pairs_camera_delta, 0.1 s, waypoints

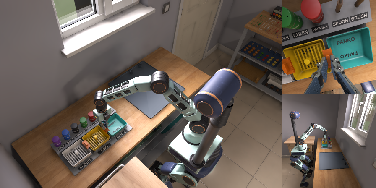R -237 208 1471, -3 66 75, 70 -52 48, 11. Base. Camera 1364, 4 -65 -76

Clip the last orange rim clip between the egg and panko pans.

position x=-2 y=+11 z=+12 rotation rx=+0.0 ry=+0.0 rz=-0.1 grip=-11 | base forward=+0 left=+0 turn_left=+0.0
